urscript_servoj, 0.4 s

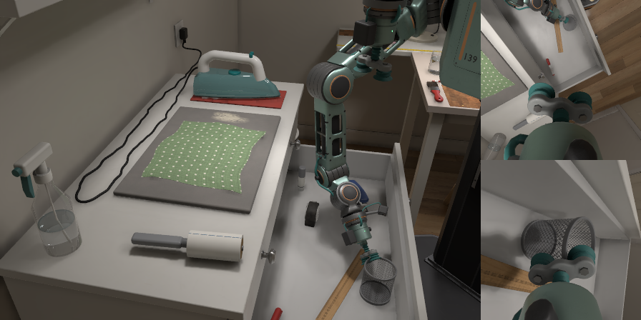R joints 66 5 12 75 -44 8 -7, 404 -16 84, 14 78 -61, 10 60 79, 40. L joints 142 -7 44 79 46 -60 -1, 543 -1 649, 0 0 -100, 0 100 0, 40. Torso joints 679. Camera 1141 505 943, -45 -71 -54, -85 53 0
servoj([1.1498, 0.0804, 0.2094, 1.3136, -0.7636, 0.1337, -0.1155]) # right
rq_move(0) # right
servoj([2.4852, -0.1294, 0.7761, 1.3745, 0.7990, -1.0534, -0.0175]) # left
rq_move(0) # left
set_torso([0.679])

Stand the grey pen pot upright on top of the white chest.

servoj([1.2041, 0.1234, 0.2035, 1.4179, -0.8797, 0.1241, -0.1849]) # right
servoj([2.4860, -0.1291, 0.7766, 1.3758, 0.7994, -1.0530, -0.0171]) # left
